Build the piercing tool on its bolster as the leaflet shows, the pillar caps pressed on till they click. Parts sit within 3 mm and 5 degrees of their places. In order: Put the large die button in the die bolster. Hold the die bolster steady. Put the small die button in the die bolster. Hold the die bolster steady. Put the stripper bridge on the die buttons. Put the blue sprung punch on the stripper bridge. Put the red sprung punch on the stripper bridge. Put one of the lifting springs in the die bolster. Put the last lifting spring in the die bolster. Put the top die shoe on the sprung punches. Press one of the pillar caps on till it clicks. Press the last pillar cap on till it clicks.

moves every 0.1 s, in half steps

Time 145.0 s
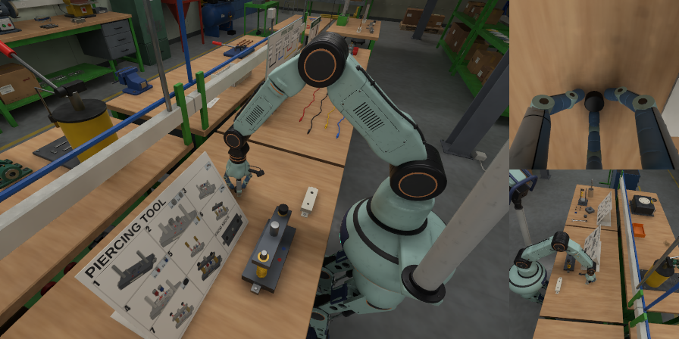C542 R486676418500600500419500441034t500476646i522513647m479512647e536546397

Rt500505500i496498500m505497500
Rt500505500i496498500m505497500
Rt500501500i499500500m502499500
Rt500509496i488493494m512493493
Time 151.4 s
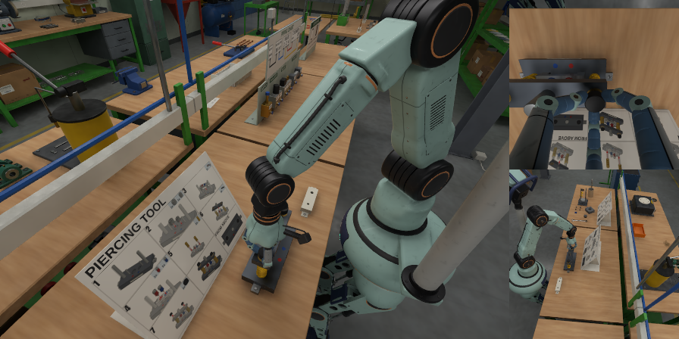C542 R507645332503600499419502441023t500481646i519510646m484509645e561521359

Rt500499500i501500500m499500500
Rt500497500i503501500m497501500
Rt500495499i504502499m496502499
Rt500493500i505504500m493505500
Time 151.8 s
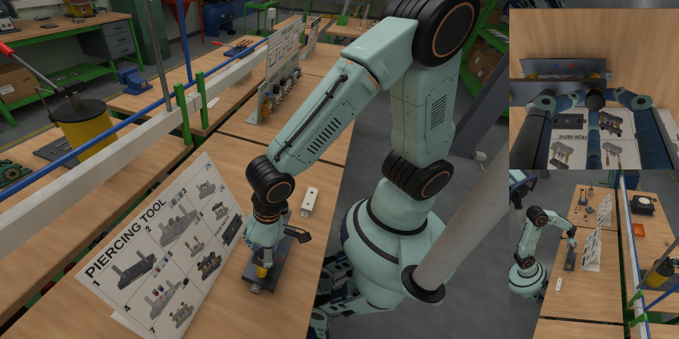C542 R506644332503600499419502441030t500477646i522511646m481510646e562521359

hold
Ri502502501
R500498500
R500478500
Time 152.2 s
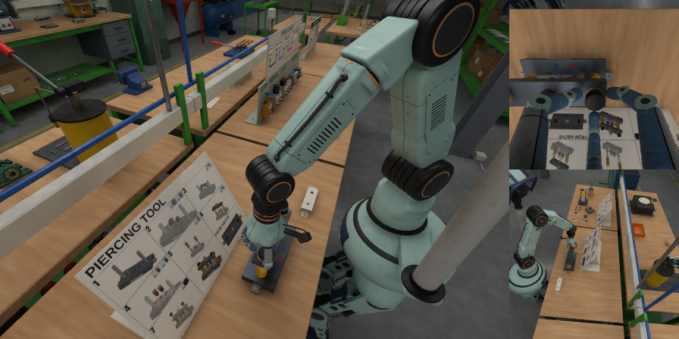C542 R506644332503600499419502441042t500472646i526514647m475515646e562521359

R501456501t500495500i503502500m496502500
R507428501
R514408505t500494500i505503499m495503500
R524402509t500489501i510506500m490506501
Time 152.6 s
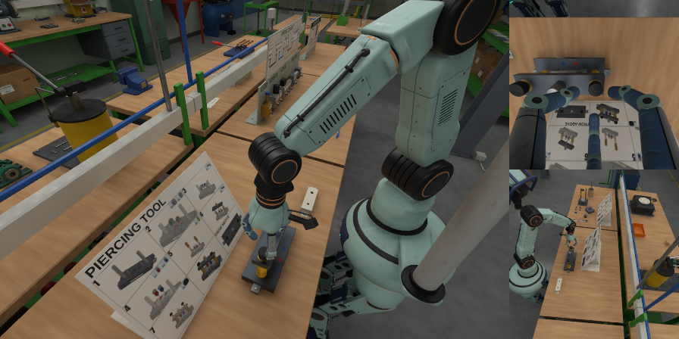C542 R508629333502600499419501441050t500466646i529516647m472517646e571516363

R529406510t500495500i505503500m494503500
R524426509t500489500i510506500m490506500
R517448508
R509474505m494503500
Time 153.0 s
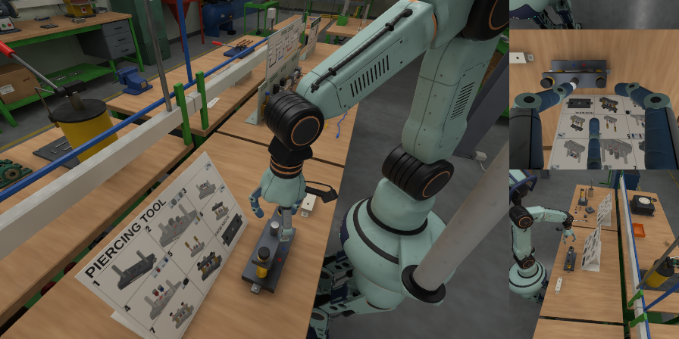C542 R513613335502600499419501441074t500454647i539522647m461523647e583513367

R501492501
R500498500
hold
hold
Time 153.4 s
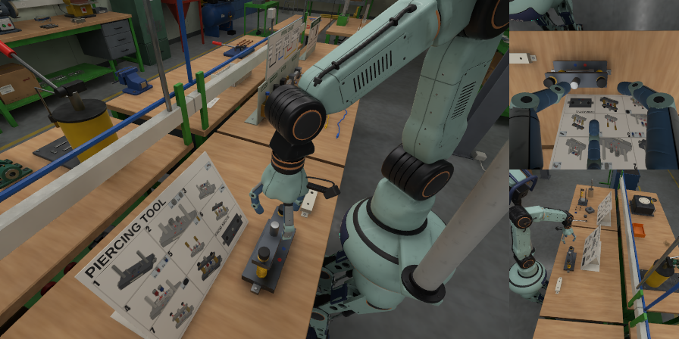C542 R514612335503600499419502441079t500452647i541524646m459524647e584512368

hold
hold
hold
hold
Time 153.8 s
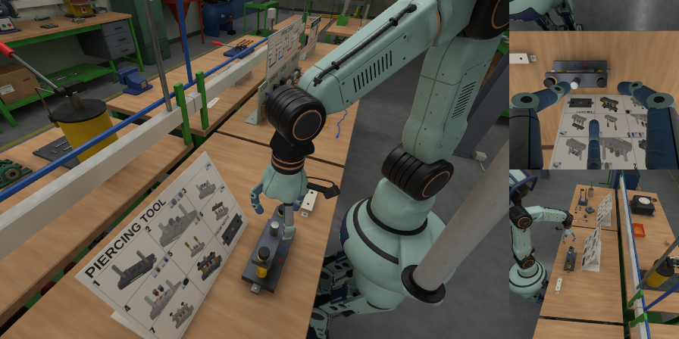C542 R514612335503600499419502441079t500452647i541524646m459524647e584512368

hold
hold
hold
hold
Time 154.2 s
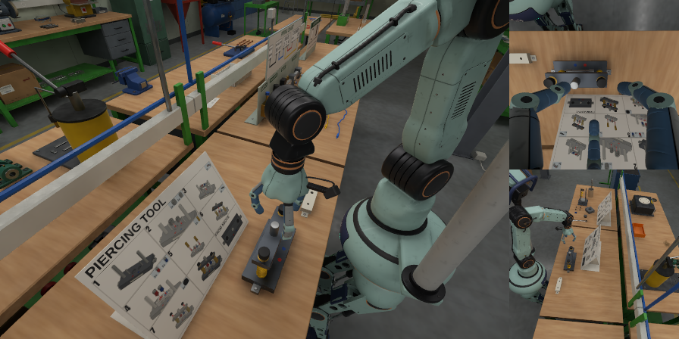C542 R514612335503600499419502441079t500452647i541524646m459524647e584512368

done
